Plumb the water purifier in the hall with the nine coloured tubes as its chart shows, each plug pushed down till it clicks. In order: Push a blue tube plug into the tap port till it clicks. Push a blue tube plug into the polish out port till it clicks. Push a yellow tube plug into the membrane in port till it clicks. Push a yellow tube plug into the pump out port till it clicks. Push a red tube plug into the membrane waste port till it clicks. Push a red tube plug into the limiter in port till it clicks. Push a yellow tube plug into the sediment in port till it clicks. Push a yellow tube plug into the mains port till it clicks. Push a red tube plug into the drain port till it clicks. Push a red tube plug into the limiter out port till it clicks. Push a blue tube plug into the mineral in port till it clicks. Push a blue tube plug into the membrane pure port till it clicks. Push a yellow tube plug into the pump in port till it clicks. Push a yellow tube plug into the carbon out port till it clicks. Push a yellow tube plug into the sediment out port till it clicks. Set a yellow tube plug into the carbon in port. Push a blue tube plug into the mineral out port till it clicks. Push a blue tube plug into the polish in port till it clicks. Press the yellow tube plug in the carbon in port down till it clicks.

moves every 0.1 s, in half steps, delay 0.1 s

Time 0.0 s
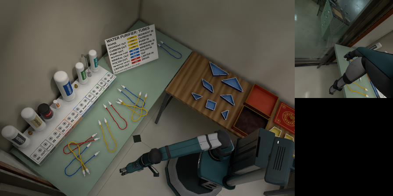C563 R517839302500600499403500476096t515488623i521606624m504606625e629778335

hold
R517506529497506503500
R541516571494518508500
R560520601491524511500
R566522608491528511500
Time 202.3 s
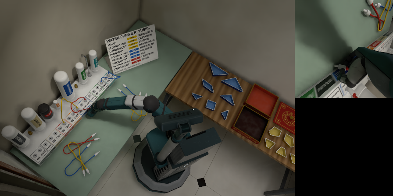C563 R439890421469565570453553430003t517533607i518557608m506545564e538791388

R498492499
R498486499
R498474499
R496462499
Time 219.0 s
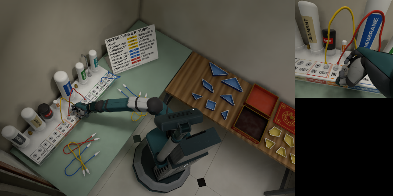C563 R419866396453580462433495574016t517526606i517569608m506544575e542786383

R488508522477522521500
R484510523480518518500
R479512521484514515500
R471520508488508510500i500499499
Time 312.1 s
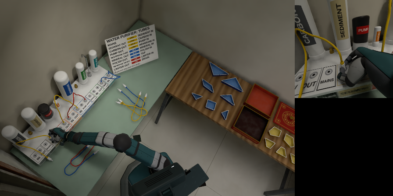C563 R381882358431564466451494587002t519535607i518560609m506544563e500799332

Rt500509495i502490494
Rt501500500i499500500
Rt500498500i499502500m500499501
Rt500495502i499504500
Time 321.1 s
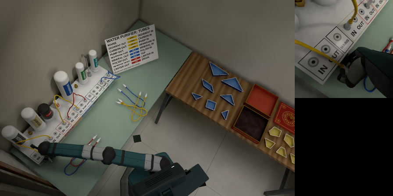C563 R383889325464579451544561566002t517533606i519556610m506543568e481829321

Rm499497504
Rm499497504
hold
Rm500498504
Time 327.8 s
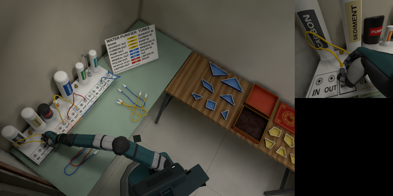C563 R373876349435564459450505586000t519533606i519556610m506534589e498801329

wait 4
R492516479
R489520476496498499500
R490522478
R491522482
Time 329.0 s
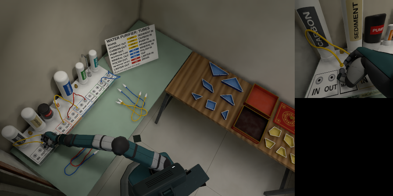C563 R372877348436564459449504586000t519533606i519556610m506534589e497802329

R495522483
R494524481
R494524481m500499498
Rm500498496
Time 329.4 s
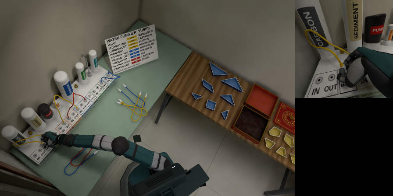C563 R372877348435564459449504586000t519533606i519556610m506534589e497802329

Rm500498494
hold
Rm500501501
Rm500501503
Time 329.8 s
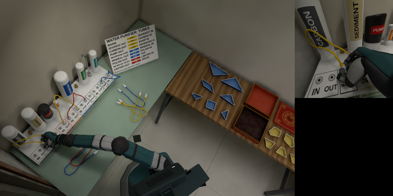C563 R372878348436564459449504586000t520533606i519556610m505532583e497802329

hold
hold
R498514484
R498508484496500501500
R497506482498500513500
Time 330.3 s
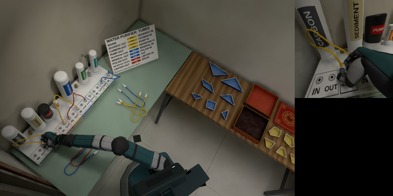C563 R372878348436565459449504586000t519533606i519556610m505532585e497802329

R496508480498500523500
R497510482497500518500
hold
R499512488
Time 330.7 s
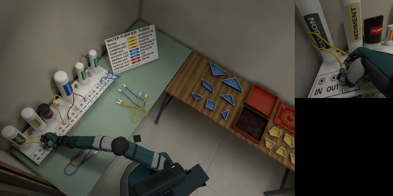C563 R371876347429558460449497586000t519533606i519556610m505532586e497801328

hold
hold
hold
hold
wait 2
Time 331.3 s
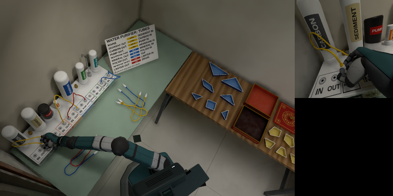C563 R372876346429557460449497586000t519533606i519556610m505533586e497801328

hold
R499512496496502499500
R501512498
R501512498
hold
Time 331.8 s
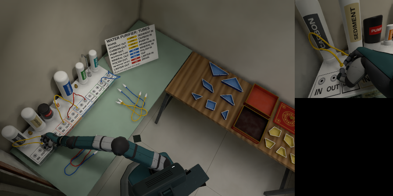C563 R372877347429558460449498586000t519533606i519556610m505533586e497801328

hold
hold
R498510494
hold
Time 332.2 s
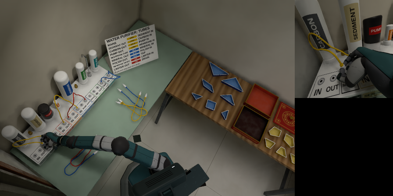C563 R372877347429558460449498586000t519533606i519556610m505533586e497801328

hold
hold
R497512490
R497514488
R496516487
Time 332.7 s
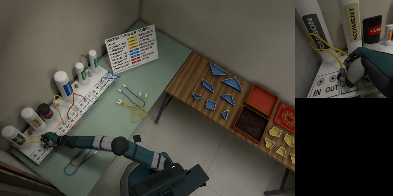C563 R372877348429558460450498586000t519533606i519556610m505532585e497802328

R497518488
R499518488
hold
R499518488
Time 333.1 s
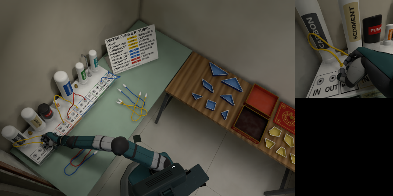C563 R372877348429558460450497586000t519533606i519556610m505532585e497802329

hold
R499520488
R499522488
hold
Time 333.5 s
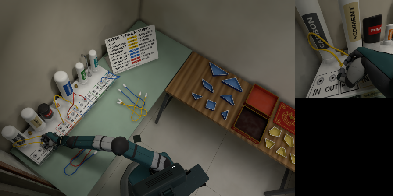C563 R372877347429558460449497586000t519533606i519556610m505532585e497802328

hold
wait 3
R499514488
R499508488
R494508487
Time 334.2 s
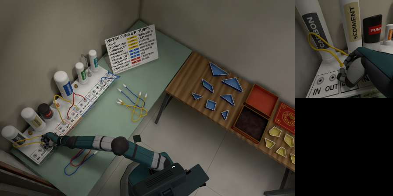C563 R372877347429558460449497586000t519533606i519556610m505532586e497802328

R492510486496500501500
hold
hold
hold
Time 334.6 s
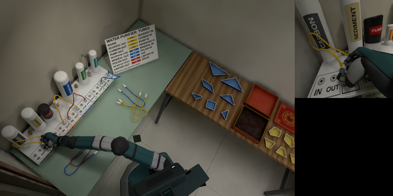C563 R371877347429557460449497586000t519533606i519556610m505532585e497802328

hold
hold
hold
hold
hold
hold
hold
hold
hold
hold
hold
hold
hold
hold
R496510487
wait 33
R496512485
R496514485
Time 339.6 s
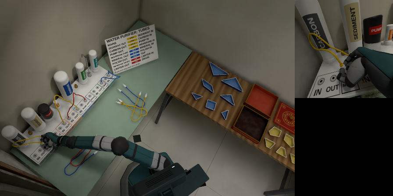C563 R372877347429557460449497586000t519533606i519556610m505532585e497802328

hold
R494514485
R496516487
R496516487
R496516487
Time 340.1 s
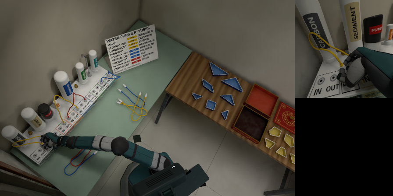C563 R372877347429557460449497586000t519533606i519556610m505532585e497802328

hold
R496516487
R496518487
R496520487
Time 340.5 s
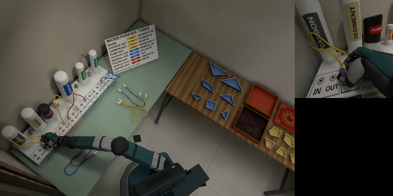C563 R372878347429558460449497586000t519533606i519556610m505532585e497802328

hold
hold
hold
hold
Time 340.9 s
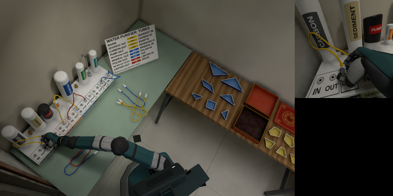C563 R372878347429558460449497586000t520533606i519556610m505532585e496802328

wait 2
R498518486499498496500
R501518487504496491500
R501520489505494488500
R503520489505494488500
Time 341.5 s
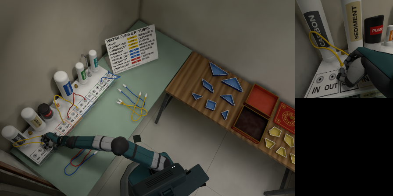C563 R372878347431561461448496585000t520533606i519556610m505532585e497802328

R505520490507494488500
R505520490506494486500
R506518492506494486500
R507518494507494488500
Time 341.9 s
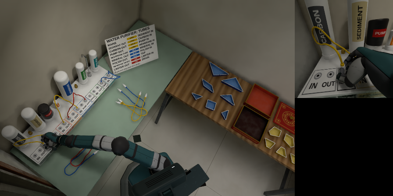C563 R373879348438569462443494582000t521533606i519556610m505532585e497801329

R506516492504496491500
hold
hold
hold
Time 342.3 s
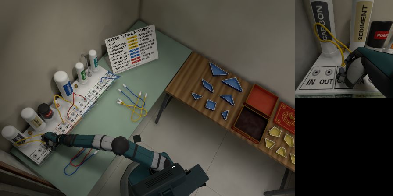C563 R374880348443574464440493580000t521533607i519557610m505532585e497801329

hold
hold
R501516489
hold
R501514487
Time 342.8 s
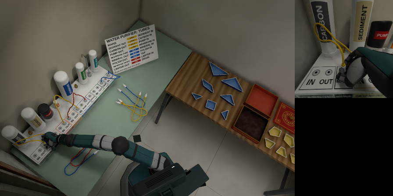C563 R374880348443574464440493580000t521533607i519557610m505532585e497801329

hold
R501516487498500499500t497504499i501491495m501508493
R500522485500498500500t498510495i502488492m501510488
R499528484500498500500t499517491i504483488m501508489
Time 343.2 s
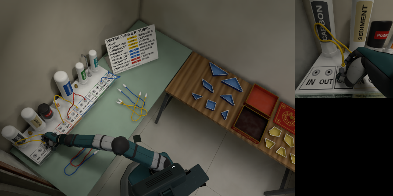C563 R374880348443574464440493580000t521533607i519557610m506533583e497801329

R499534484500498500500t499519489i504480486m500503493
R502540485
R502540485m500500497
R501538487m500500497
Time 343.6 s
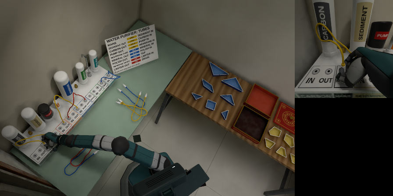C563 R374881348441573465439489579001t521533607i519557610m506541570e497802329

hold
R501534487m500500497
hold
hold
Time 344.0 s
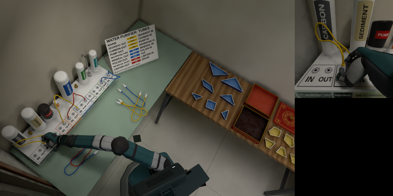C563 R374881348442574465439489578001t521533607i519557610m506541566e496802329

Rm501501498
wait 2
R501520487m500501499
R501506487
R501504487
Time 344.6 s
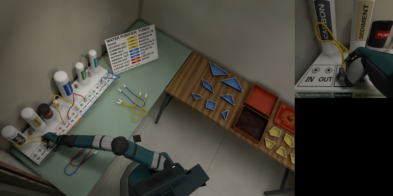C563 R374881348443574465439490578002t521533607i519557610m506542564e497802329

Rm500502499
hold
hold
hold
